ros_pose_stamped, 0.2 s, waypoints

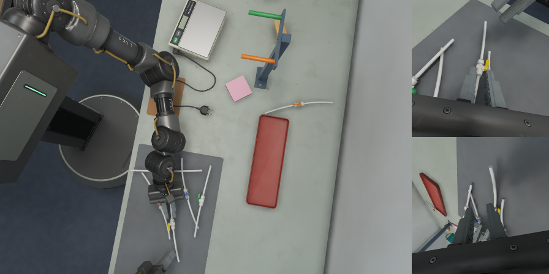R 601 -206 84, 22 65 -72, -51 -55 -66, 21. L 542 -91 51, 46 -67 -58, -81 -58 2, 14. Base. Camera 576 93 1175, -4 10 -99, 89 46 1
right_pose: {position: {x: 0.6014, y: -0.2056, z: 0.0845}, orientation: {x: -0.881, y: 0.293, z: -0.002, w: 0.373}}
right_gripper: {position: 0.0210}
left_pose: {position: {x: 0.5423, y: -0.0905, z: 0.0506}, orientation: {x: 0.793, y: -0.404, z: 0.402, w: 0.218}}
left_gripper: {position: 0.0144}
base: {forward: 0.0000, left: 0.0000, turn_left: 0.000}

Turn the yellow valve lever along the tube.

right_pose: {position: {x: 0.5983, y: -0.2042, z: 0.0817}, orientation: {x: -0.897, y: 0.235, z: -0.042, w: 0.371}}
right_gripper: {position: 0.0002}
left_pose: {position: {x: 0.5413, y: -0.0900, z: 0.0505}, orientation: {x: 0.793, y: -0.407, z: 0.401, w: 0.210}}
base: {forward: 0.0003, left: 0.0000, turn_left: 0.000}
